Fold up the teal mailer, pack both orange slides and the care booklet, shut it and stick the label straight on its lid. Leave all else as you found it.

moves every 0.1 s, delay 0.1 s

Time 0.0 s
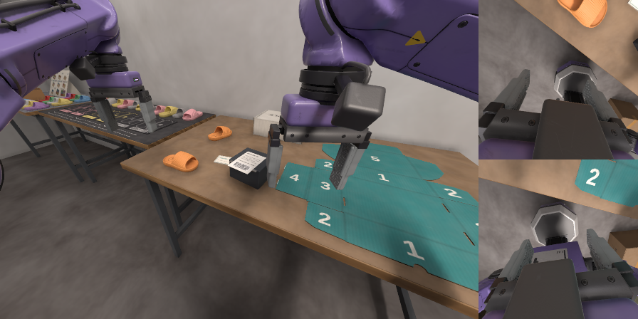C532 R525543302500600500600500496094e591522261 L430539349500600500600500496094e433518273 E503532

hold
R500499500 L500499500
R500496500e500496500 L500496500e500496500
R500492500e500492500 L500492500e500492500
R500487500e500487500 L500487500e500487499
R500484499e500483500 L500483500e500483500
R500480500e500479500 L500479500e500479500
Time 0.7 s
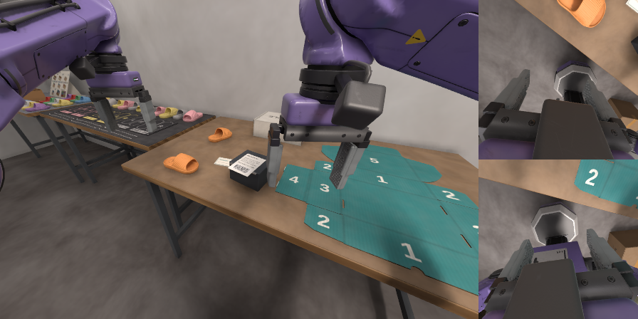C532 R525543302500600500600500496094e590522261 L430539349500600500600500496094e433519273 E503532

R500476500e500476500 L500476500e500477500
R500471500e498474499 L500472500e500477502
R500469499e497473498 L500469500e500477504
R500471499e498473498 L500470500e500477503
R500474500e500474499 L500474500e500475501
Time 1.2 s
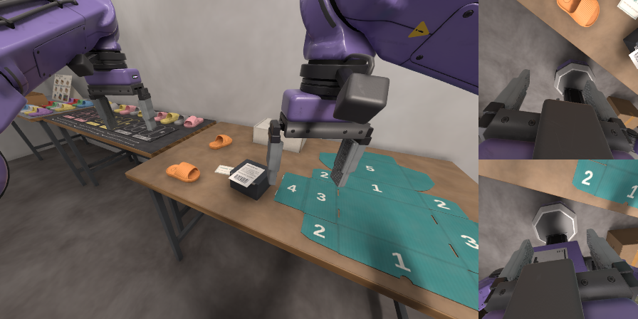C532 R525542302500600500600500496094e590522261 L430537350500600500600500496094e433520274 E503532

R500474500e500475500 L500475500e500475500
R500476500e500476501 L500476500e500474499
R500476500e500476501 L500475500e500475499
R500476500e500475500 L500475500e500475500
R500474500e500474499 L500474500e500475500
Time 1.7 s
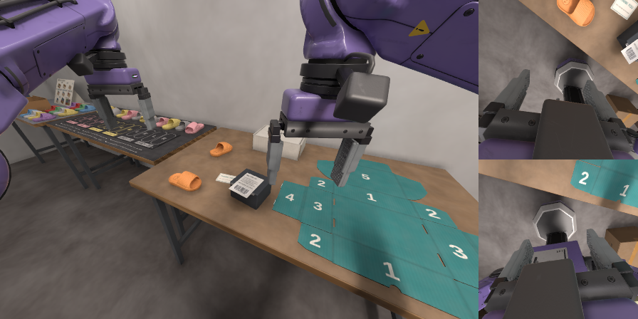C532 R525542302500600500600500496094e590522261 L430537350500600500600500496094e433520274 E503532

R500475500e500475500 L500475500e500474500
R500474500e500475500 L500475500e500475500
R500475500e500476500 L500475500e500475500
R500476500e500476500 L501476500e500475499
R500475500e500475500 L500475500e500475500
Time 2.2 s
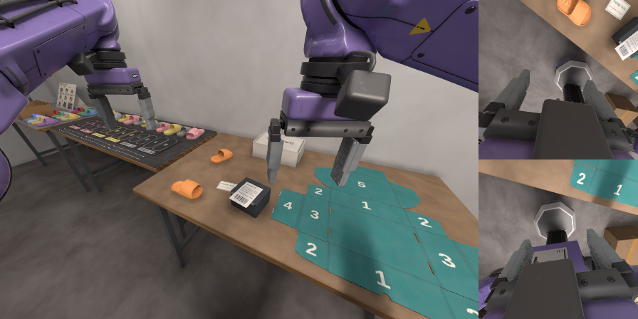C532 R525541302500600500600500496094e590522260 L430537350500600500600500496094e433520274 E503532

R500475500e500475500 L500475500e500475499
R500473500e500474499 L500473500e500475501
R500475500e500475500 L500475500e500474500
R500474500e500475500 L500474500e500475500
R500476500e501476500 L500476500e500475499
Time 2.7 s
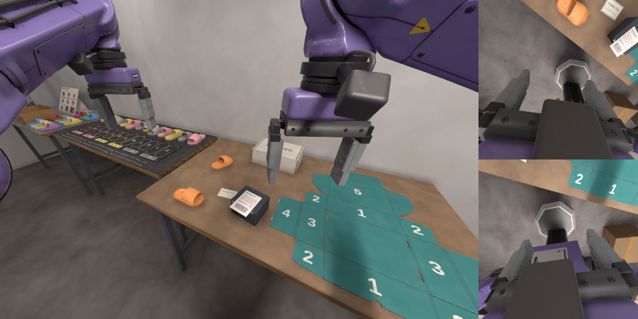C532 R525541302500600500600500496094e590522260 L430537350500600500600500496094e433520274 E503532

R500475500e500475500 L500475500e500475500
R500476500e501476500 L500476500e500474499
R500475500e501475500 L500475499e500474499
R500476499e501476500 L500475499e500475499
R500476499e500476500 L500475500e500476500
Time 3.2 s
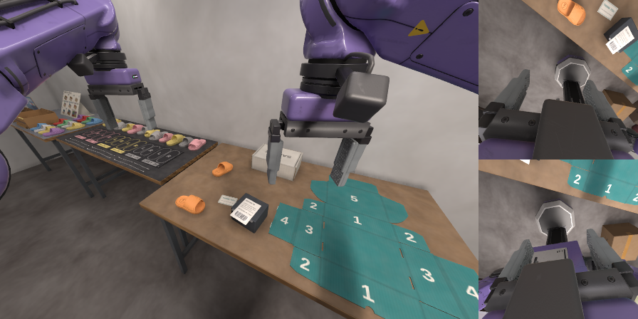C532 R525542302500600500600500496094e590522261 L430537349500600500600500496094e433520274 E503532

R500476500e501476500 L500476500e500476500
R500475500e500475500 L500476500e500476500
R500475500e500475500 L500475500e500476500
R500474500e500475500 L500474500e500476501
R500475500e500475500 L500475500e500475500
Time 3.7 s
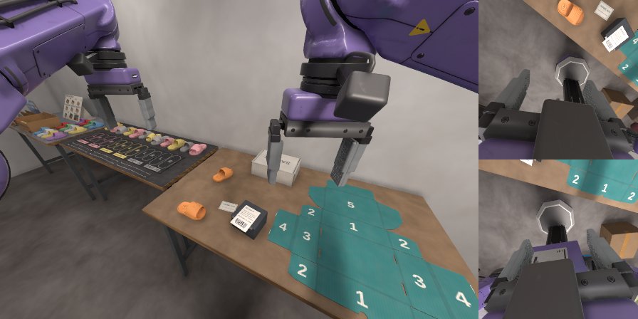C532 R525542302500600500600500496094e590522260 L430537349500600500600500496094e433520274 E503532

R500476500e500475500 L500476500e500475499
R500477500e501476500 L500476500e500475499
R500478500e502477501 L500478500e500474498
R500481500e504478503 L500481500e500473496
R500486500e503483502 L500486500e500479496
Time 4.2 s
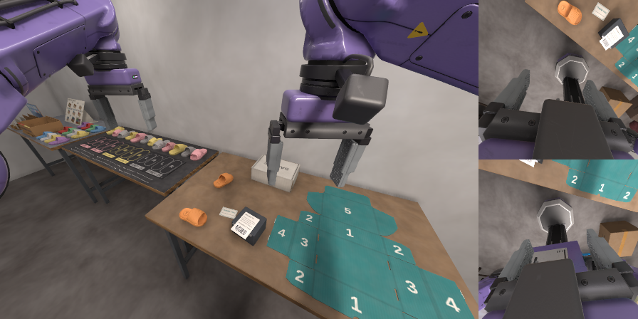C532 R525543302500600500600500496094e590521261 L430538350500600500600500496094e433519273 E503532

R501490500e502489501 L500490500e500487498
hold
hold
hold
hold
B500500497
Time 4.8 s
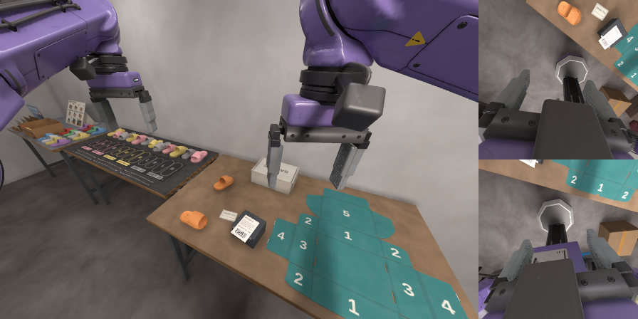C532 R525543302500600500600500496094e591522261 L430539350500600500600500496094e433518273 E503532

B500500491
B500500483
B500500475
L502499500 B500500468
B500500460
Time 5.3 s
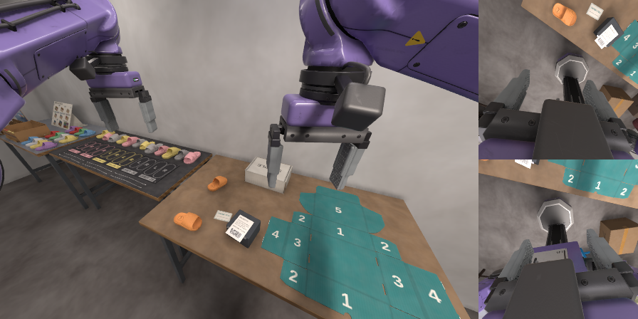C532 R525543302500600500600500496094e590522262 L430539350500600500600500496094e432518272 E503532

R501500499 L502499500 B500500454
B500500447
B500500441
L501500500 B500500435
B500500431
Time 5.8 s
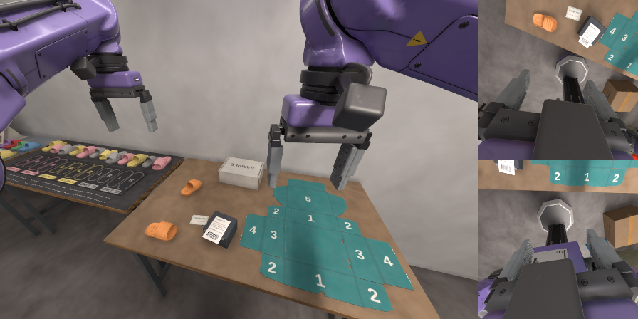C532 R526543302500600500600500496094e590522263 L431539350500600500600500496094e432518272 E503532

B500500427
B500500422
R501499499 L501499499 B500500419
B500500416
B500500414
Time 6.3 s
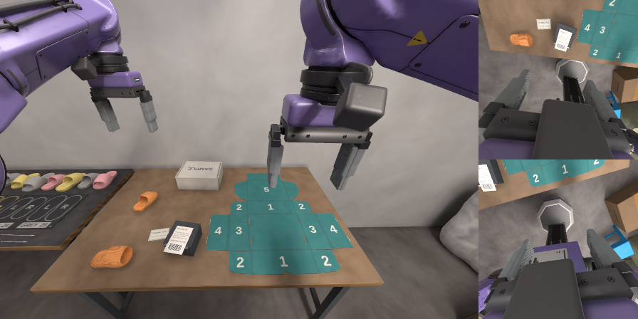C532 R526543302500600500600500496094e590522264 L431539350500600500600500496094e431519271 E503532

L501500500 B500500413
B500500412
B500500412
B500500413
L500499499 B500500415
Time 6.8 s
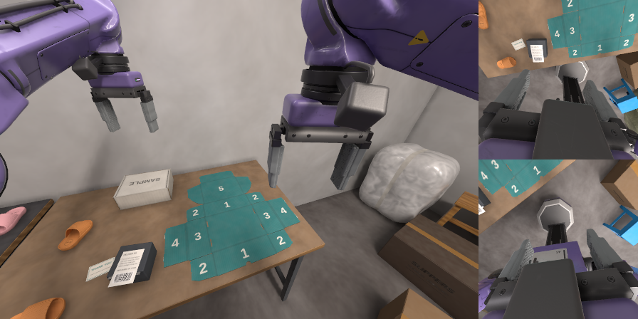C532 R526543302500600500600500496094e590522264 L431539350500600500600500496094e431519271 E503532

B500500417
B500500420
B500500424
B500500428
R499500500 B500500432
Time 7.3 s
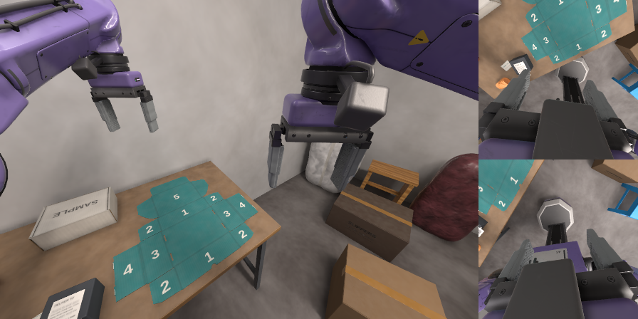C532 R526543302500600500600500496094e591522261 L431539350500600500600500496094e433519273 E503532

B500500438
L499500499 B500500444
B500500450
B500500457
B500500464
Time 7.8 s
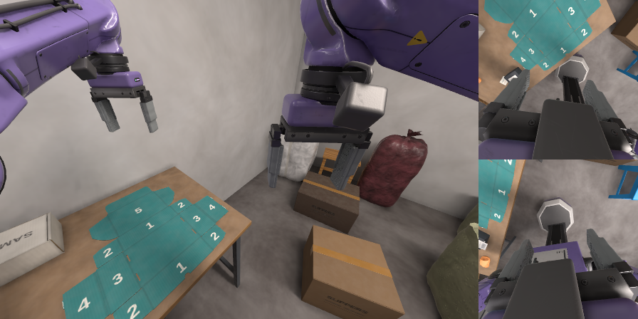C532 R526543302500600500600500496094e591522261 L431539350500600500600500496094e433518273 E503532

L499500500 B500500471
L498500500 B500500478
R499500500 B500500486
R498500500 L498500499
B507500499
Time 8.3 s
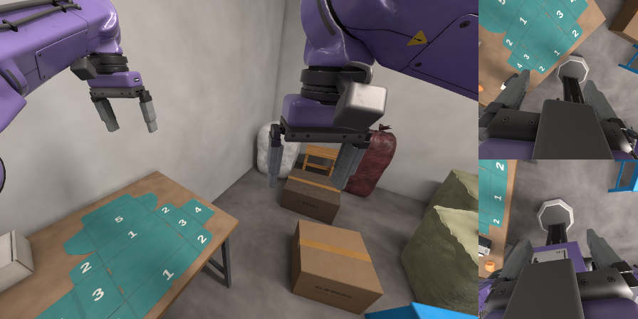C532 R525543302500600500600500496094e591522261 L430539350500600500600500496094e433518273 E503532

B519500501
B534500501
B546500501
B556500500
B562500500
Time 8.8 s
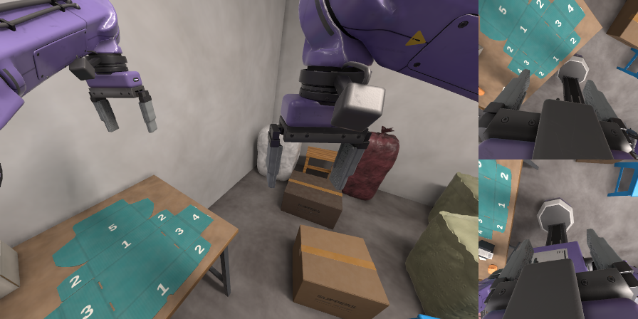C532 R525543302500600500600500496094e591522261 L430539350500600500600500496094e433518273 E503532

L500500501 B564500500
B561500500
R500499498 B554500500
B544500500
B531500500
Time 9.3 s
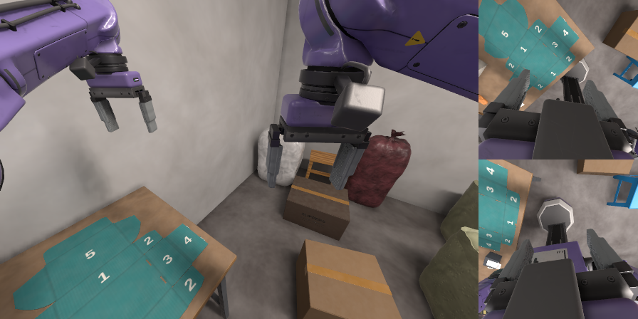C532 R525544302500600500600500496094e591522258 L430539349500600500600500496094e433518270 E503532

B517500500
B505500503
B499500510
B499500520
B500500531
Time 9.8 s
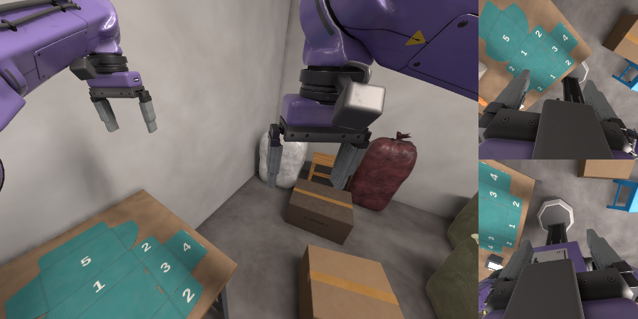C531 R525543302500600500600500496094e590522262 L430539350500600500600500496094e432518274 E503532

L498502503 B500500540
R498501504 B500500549
L498500499 B500500557
L498498497 B500500565
B500500571
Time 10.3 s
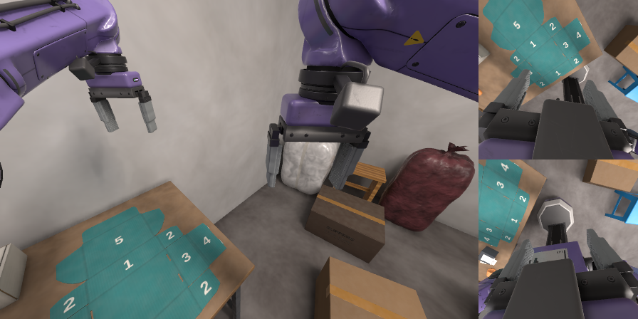C532 R525543302500600500600500496094e590522261 L430539349500600500600500496094e433518273 E503532

L499500499 B500500576
B500500579
R499500500 B500500582
L499499499 B500500584
B500500585
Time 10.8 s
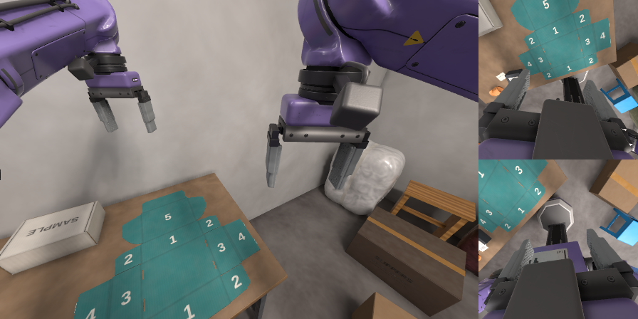C532 R525543302500600500600500496094e592522258 L430539349500600500600500496094e434518274 E503532

B500500583
B500500581
R501500500 B500500577
B500500573
B500500566
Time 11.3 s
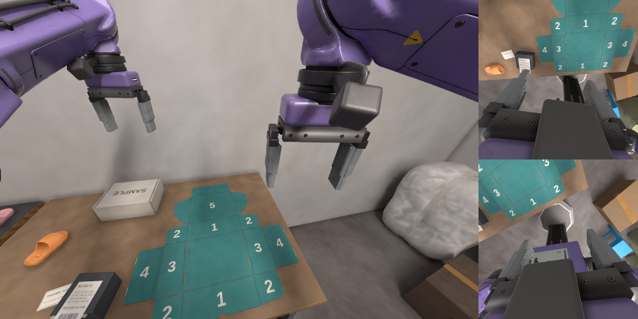C532 R525543302500600500600500496094e591522259 L430539349500600500600500496094e434518274 E503532

B500500559
L501500500 B500500551
R502500500 L502500500 B500500543
B500500533
B500500523
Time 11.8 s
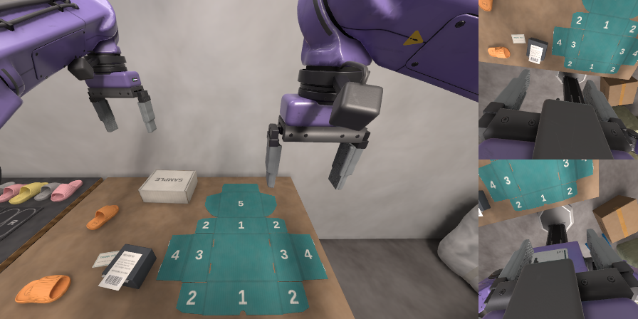C532 R525543302500600500600500496094e591522261 L430539349500600500600500496094e433518273 E503532

L502499500 B500500513
R501500499
L502500501
hold
L501500500
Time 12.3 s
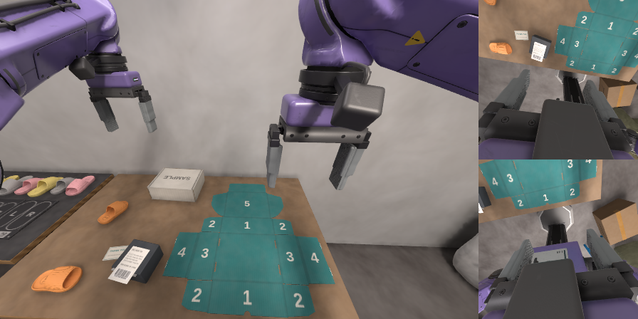C532 R525543302500600500600500496094e590522261 L430539350500600500600500496094e433518273 E503532

hold
hold
E499507
L500500500 E496529
E493557
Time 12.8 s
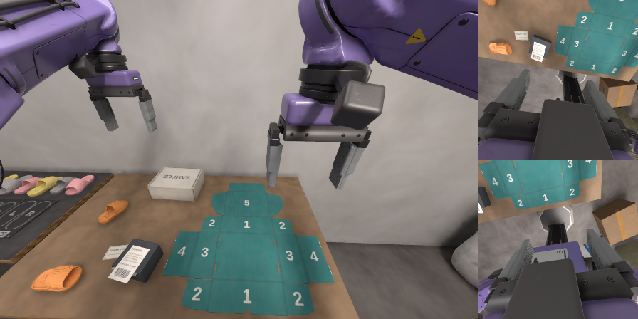C533 R525543302500600500600500496094e590521262 L430538349500600500600500496094e433518273 E502533

E490577
E491576
E493554
hold
hold
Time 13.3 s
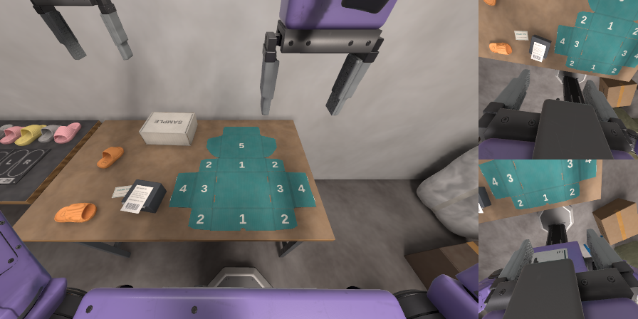C551 R522537306500600500600500500094e589515268 L425532350500600500600500500094e431512273 E500551

hold
hold
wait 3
L501504501499500499500
L501513503498498497500
L503528506496497494500e490503503
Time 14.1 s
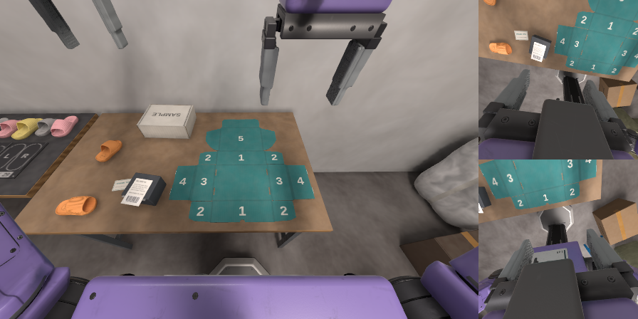C553 R522536307500600500600500500094e589514269 L425532350500600500600500500094e431511274 E500553

L505544508494495492500e483505504
L509559509492494489500e476508505
L514574507491493489500e472511508
L517588503489494493500e469516512
L515598498487496501500e470523519
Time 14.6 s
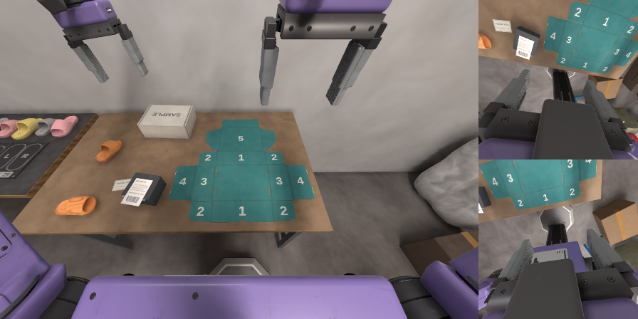C553 R522536307500600500600500500094e589515269 L428553353514599491599487509094e423514276 E500553

L512600493486498508500e471530524
L511598489489501511500e472534525
L513592486494503512500e472536522
L516583485499505510500e472538519
L519572487504506508500e472539515
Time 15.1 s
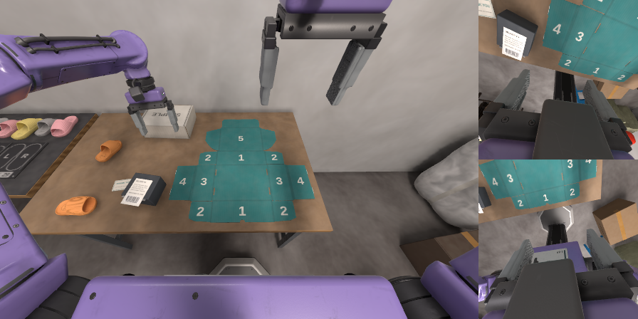C553 R522536307500600500600500500094e589515269 L435602349503596472599501512094e408531287 E500553

L521561490508507505500e473538511
L523550493512506502500e475536507
L524539496513505499500e477533503
L523529498514504497500e480529501
L520520500513504496500e483524499
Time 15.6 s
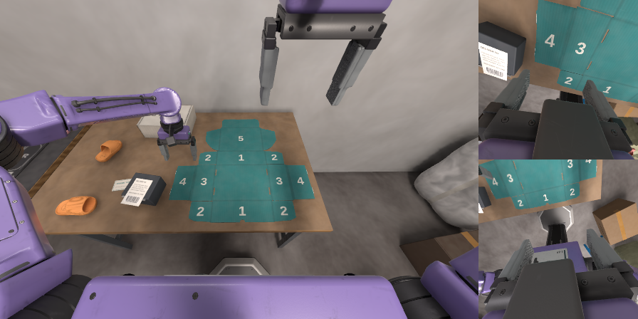C553 R522536307500600500600500500094e589514269 L445627345496599486600505504094e397547291 E500553

L517513501511503496500e486519498
L512507502508501497500e491514499
L507504502505500498500e494509499
hold
L501500500
